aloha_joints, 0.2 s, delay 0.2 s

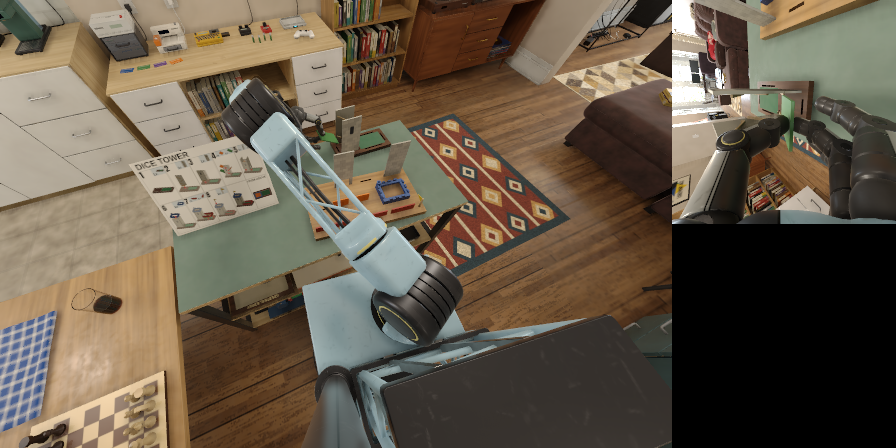R joints -32 66 -29 64 -24 77 -66, 844 36 143, -10 -81 -58, -6 59 -81, 0, tips 0 -4 173, 30 49 178, 0 18 175, -30 48 178. Torso joints 510. Camera -4 187 844, 48 -12 -87, -25 -97 0
[-0.562, 1.151, -0.512, 1.125, -0.411, 1.345, -1.160, 0.00, 0.000, -0.004, 0.173, 0.030, 0.049, 0.178, 0.000, 0.018, 0.175, -0.030, 0.048, 0.178, 0.510]

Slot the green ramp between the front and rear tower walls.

[-0.544, 1.152, -0.511, 1.127, -0.408, 1.331, -1.162, 0.00, 0.000, 0.015, 0.163, 0.030, 0.049, 0.178, 0.000, -0.003, 0.166, -0.030, 0.049, 0.178, 0.510]
